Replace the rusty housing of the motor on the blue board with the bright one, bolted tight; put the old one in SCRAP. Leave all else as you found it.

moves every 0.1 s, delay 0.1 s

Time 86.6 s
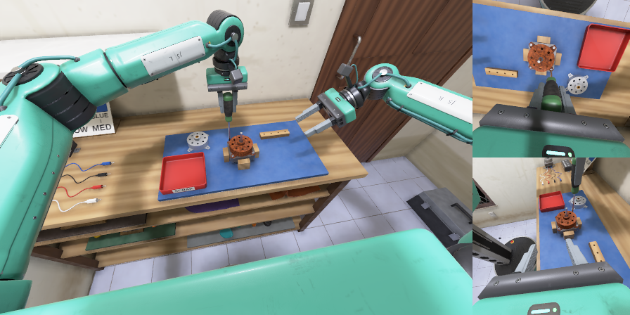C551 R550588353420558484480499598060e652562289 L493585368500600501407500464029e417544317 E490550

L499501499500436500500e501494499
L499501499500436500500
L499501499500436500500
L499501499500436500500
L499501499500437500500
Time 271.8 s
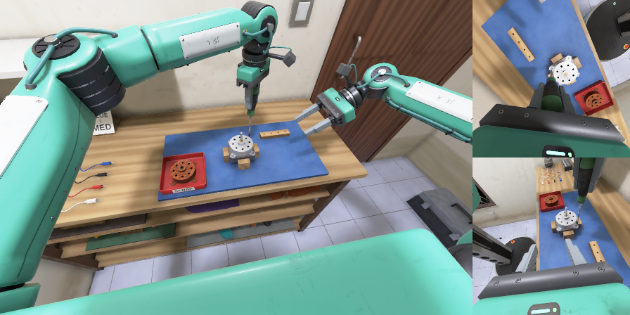C551 R550589354420558484480500598058e652562290 L512582372500600500468500405029e436533317 E490550

L499498498500438500500
L499498499501437500500
L499499499501437500500
L499499499500438500500
L499499498500438499500
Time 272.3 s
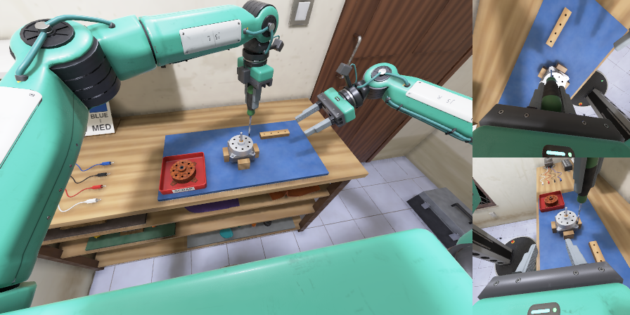C551 R550588354420558484480500598058e652562290 L512582372500600501571501430029e437529316 E490550

L499498499500437499500
L499498499500437500500e507490497
L499498499500438500500
L499498498500442500500
L499499498500462500500
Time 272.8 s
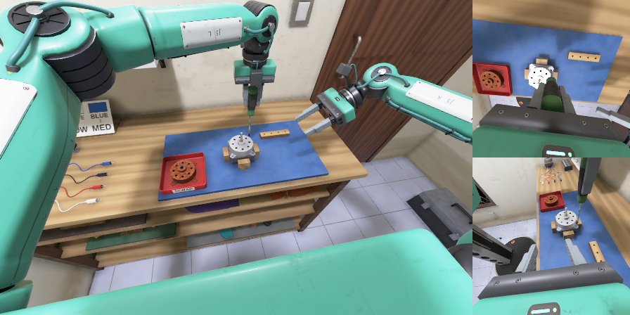C551 R550589354420558484480500598058e652562290 L512582372500600500594500533029e438523314 E490550

L499499499500485500500
hold
hold
L499503498500481500500
L499507497500465500500
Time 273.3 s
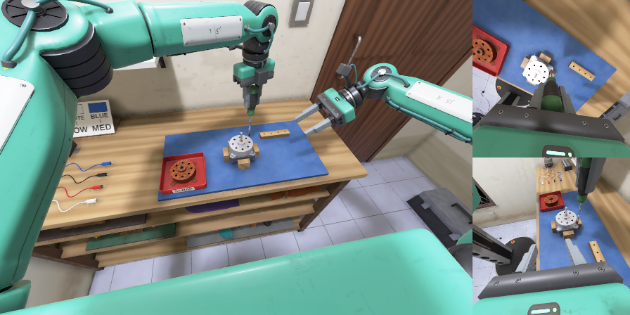C551 R550589354420558484480500598058e652562290 L512582372500600500583500555029e439523314 E490550

L499508498500472500500
L499507498500493500500
L499504498500523500500
L499501499500547500500
L499501499500559500500
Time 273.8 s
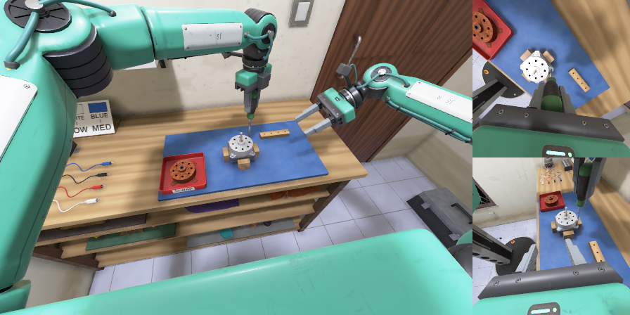C551 R550589354420558484480500598058e652562290 L512585372500600500577500563029e438525315 E490550

L499501499500561500500
L499501498500562499500
L499501499500562499500
L499501499500562500500
L499501499500562500500
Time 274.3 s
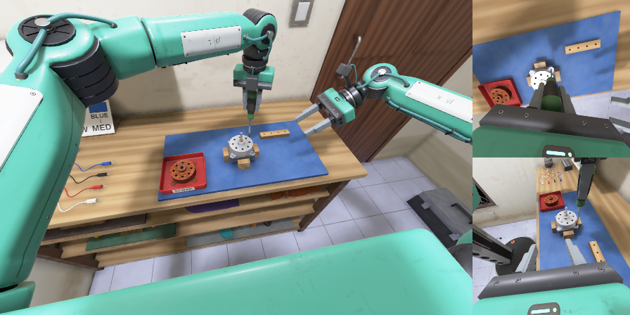C551 R550589354420558484480500598058e652562290 L512585372500600500592500461029e437530316 E490550

L499502499500562499500
L499502499500562499500e500508502
L499502499500562499500
L500502498500562499500
L500502498500562500500
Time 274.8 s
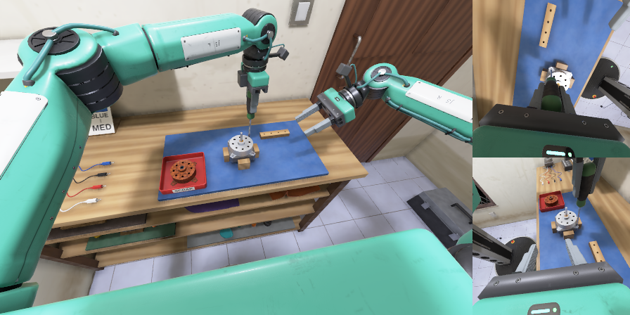C551 R550588354420558484480500598058e652562290 L512585372500600500508500400029e436533317 E490550

L499502499500562499500
L499502499499562499500
L499502499499562499500
L500502498500562499500
L500502498500562499500
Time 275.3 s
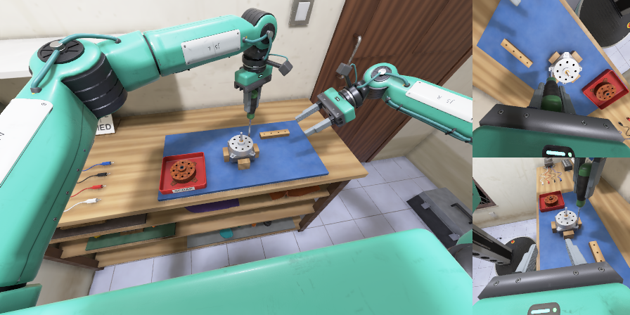C551 R550588354420558484480500598058e652562290 L512585372500600500415500447029e436537318 E490550

L500502498499563499500
L500502498499563499500
L500502498499562499500
L500501498499558499500
L500495498499538499500
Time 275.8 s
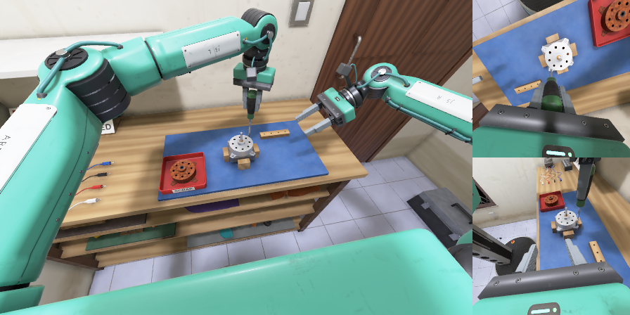C551 R550588354420558484480500598058e652562290 L512585372500600500414499551029e436539319 E490550

L499488498499511499500
L499488498500478499500
L499493498500453500500
L499498499500441500500e504493499
L499499499500438500500
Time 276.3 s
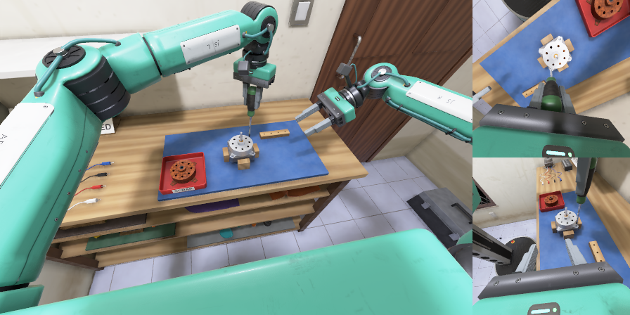C551 R550588354420558484480500598058e652562290 L513582371500600500405500531029e436537318 E490550

L499499499500438500500
L499498499500438500500
L498498499500437500500
L499499498500437500500
L499499498500438500500
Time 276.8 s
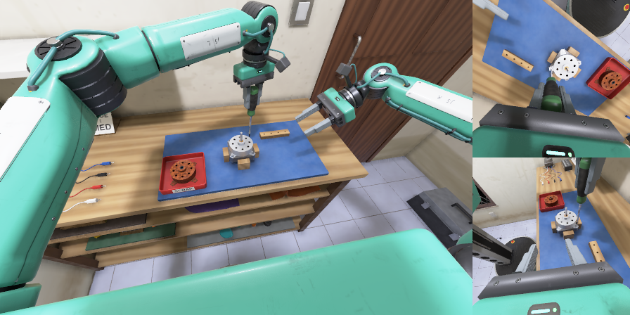C551 R550588354420558484480500598058e652562290 L512582371500600500430500428029e436534317 E490550

L499499499501438500500
L499498499501438500500
L499498499500437500500e505492498
L499499499500437500500
L499498499500438500500
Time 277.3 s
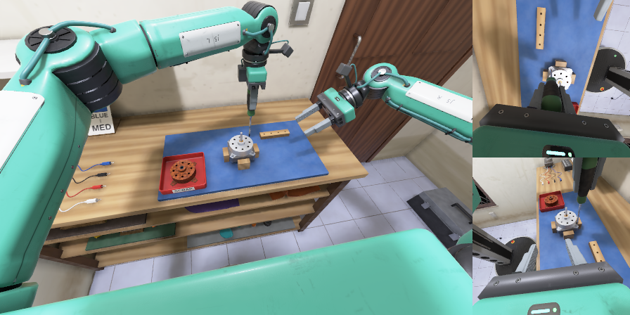C551 R550588354420558484480500598058e652562290 L512582372500600500534500406029e437530316 E490550

L499499498500438500500
L499499498500437500500
L499499498501437500500
L499498499501438500500e505489496
L499498499500438500500
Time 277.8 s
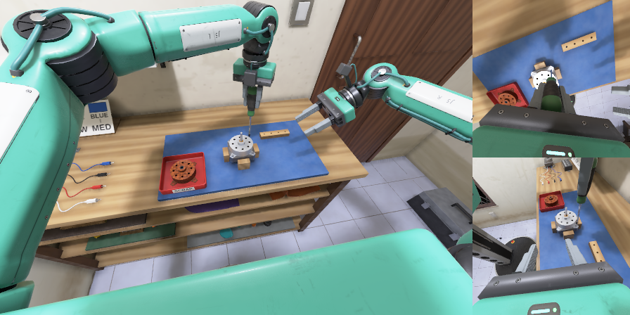C551 R550588354420558484480500598058e652562290 L512582371500600501600500490029e438525315 E490550

L499498499500442499500
L499499499500462500500
L499498499500485500500
hold
L499499498
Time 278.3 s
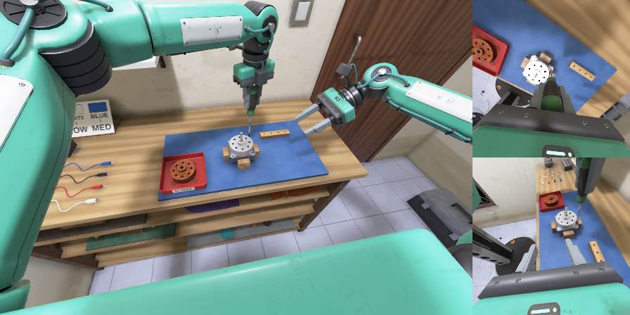C551 R550588354420558484480500598058e652562290 L512582372500600500584500554029e439522314 E490550

L499500498500497500500
L499503498500481500500
L499506499500466500500
L499508499500473500500
L499507498500493500500
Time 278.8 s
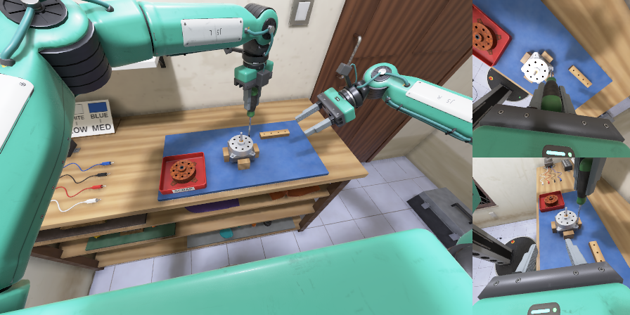C551 R550588354420558484480500598058e652562290 L512584372500600500564500577029e439522314 E490550

L499504498500523500500
L499501499500547500500
L499501499500559500500
L499501499500562499500
L499502498500562499500
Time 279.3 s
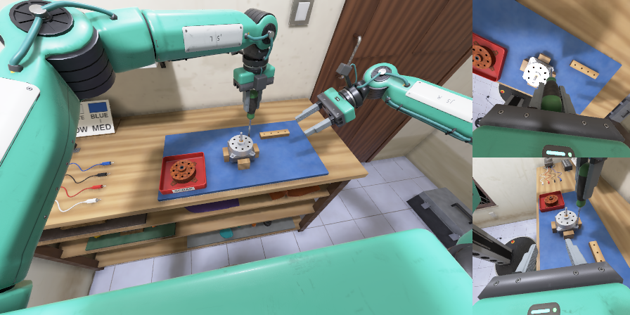C551 R550588354420558484480500598058e652562290 L512585372499600500596501526029e438526315 E490550

L499502498500562500500
L499502498500562500500
L499502499500562500500e500510503
L499502499500562499500
L499502499500562499500
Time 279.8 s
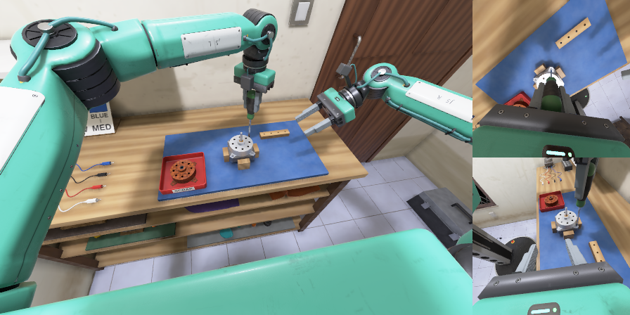C551 R550589354420558484480500598058e652562290 L512585372500600500568501426029e437531317 E490550

L499502499500562499500
L500502499500563500500
L500502499500563500500
L499502498500562499500
L499502498500562499500
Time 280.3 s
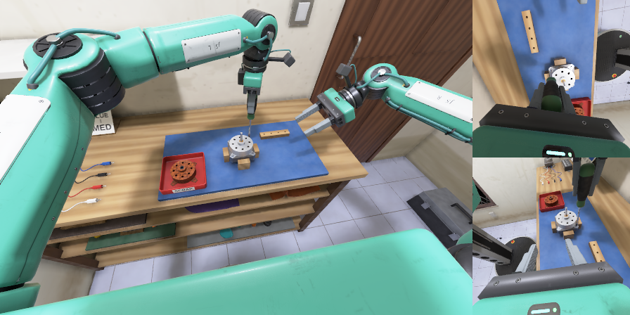C551 R550589354420558484480500598058e652562290 L512585372499600500465500406029e436535318 E490550

L499502499499562499500
L500502499499562500500
L500502498500562500500
L500503498500562499500
L499503498499563499500
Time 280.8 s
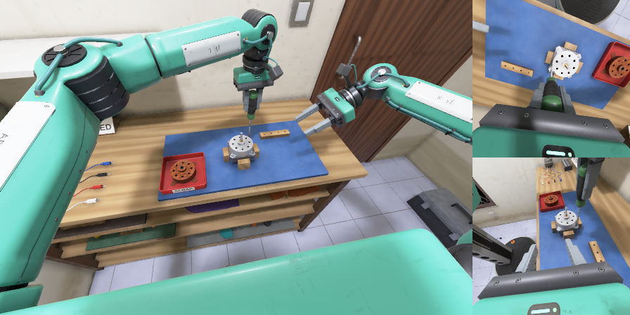C551 R550589354420558484480500598058e652562290 L512585372499600501401499488029e436538318 E490550

L499503498499563499500
L500501498499558499500
L500495498499538500500
L500489498499512500500
L499488498500479499500e503492499
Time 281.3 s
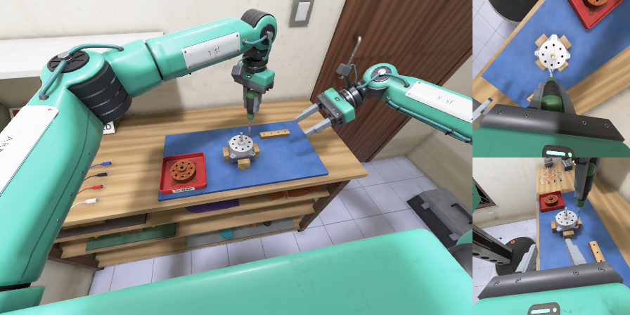C551 R550589354420558484480500598058e652562289 L513584371500600500427500568029e437539318 E490550

L498493498500453499500e502492499
L498497498500440500500
L499499499500438500500
L500499499500438500500
L499499499500437500500
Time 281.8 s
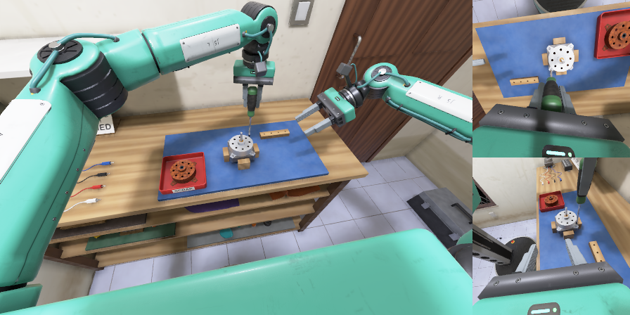C551 R550588354420558484480500598058e652562290 L512582371500600500401500487029e436535318 E490550

L499498499500437500500
L499498499500438500500
L499499499500438500500
L499499499501437500500
L499498498501437500500e503491498
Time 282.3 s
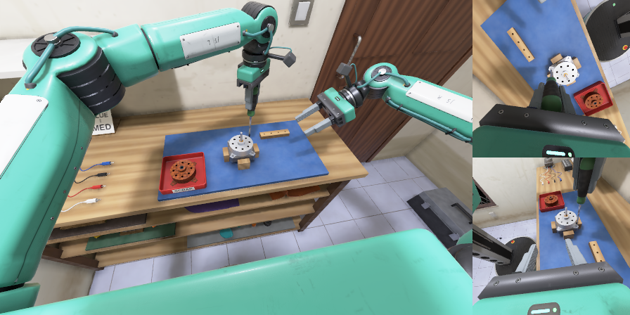C551 R550588354420558484480500598058e652562290 L512582372500600500468500405029e437532317 E490550

L499498498500438500500
L499498499500438499500
L499499499500438499500
L499499499500437500500
L499499499500437500500
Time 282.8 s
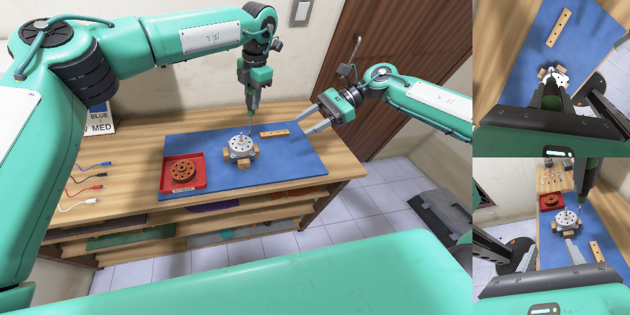C551 R550588354420558484480500598058e652562290 L512582371501600500572500430029e437528316 E490550

L499498498500438500500e506489497
L498498498500438500500
L499498498500437500500
L500499499500441500500
L499499499500462500500
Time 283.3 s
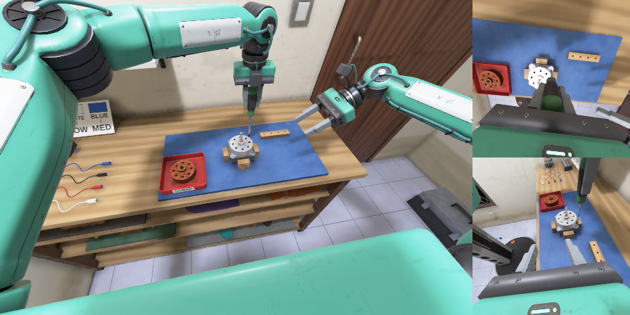C551 R550589354420558484480500598058e652562290 L512582371500600500594500534029e439523314 E490550

hold
hold
L499499498500500500500
hold
L500499499500497500500
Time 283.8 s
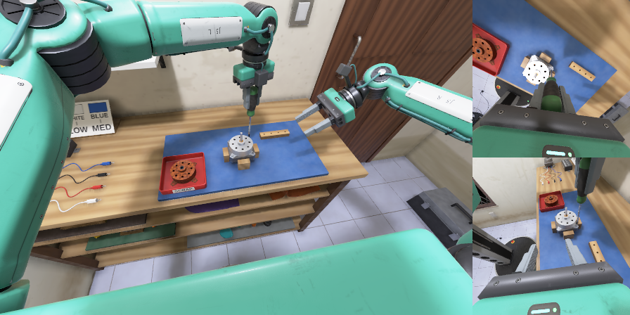C551 R550589354420558484480500598058e652562290 L512582371500600500584500555029e439522314 E490550

L500502499500481500500
L499506499500467500500
L499508498500473500500
L499507499500493500500
L499504499500523500500
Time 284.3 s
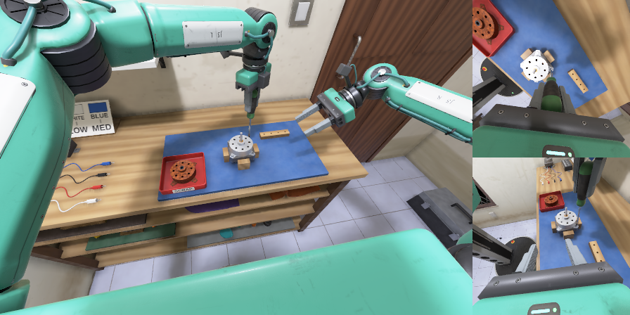C551 R550589354420558484480500598058e652562290 L512586372500600500562500579029e440522314 E490550

L499501499500547500500
L499501499500559499500
L499501499500561499500
L499501498500562499500
L499501498500562500500
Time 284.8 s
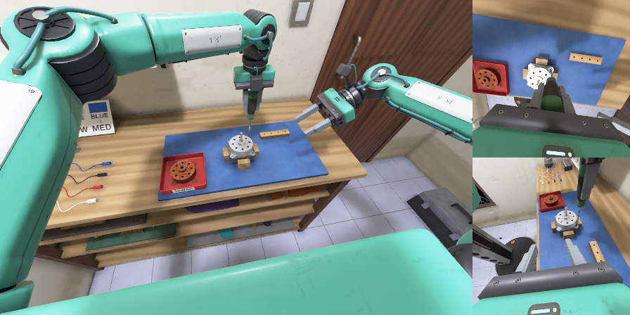C551 R550589354420558484480500598058e652562290 L512586372500600500600500494029e438527316 E490550

L499502499500562500500e500509502
L499502499500562499500
L499502499500563499500
L499502499500563499500
L499502499500562499500
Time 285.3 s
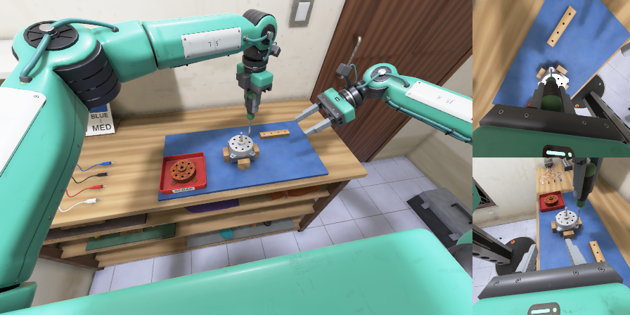C551 R550589354420558484480500598058e652562290 L512586372500600500540500408029e437531317 E490550

L500502499500562499500
L500502498500562499500
L500502498500562499500
L500502498500562499500
L500502499499563499500
